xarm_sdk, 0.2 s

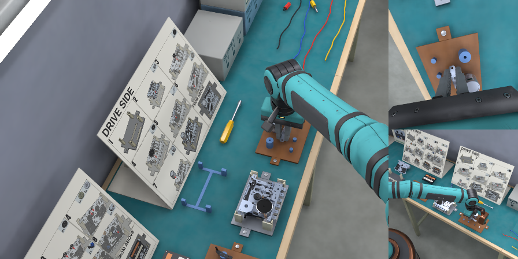R 664 -352 804, 0 0 -100, 95 32 0, 11. Camera 178 419 2014, 45 -42 -79, -77 -63 -10
arm.set_servo_cartesian([663.9, -351.5, 804.2, -179.8, 0.1, 108.6])
arm.set_gripper_position(88)

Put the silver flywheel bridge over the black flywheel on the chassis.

arm.set_servo_cartesian([657.8, -338.4, 846.6, -180.0, 0.0, 111.7])
arm.set_gripper_position(62)
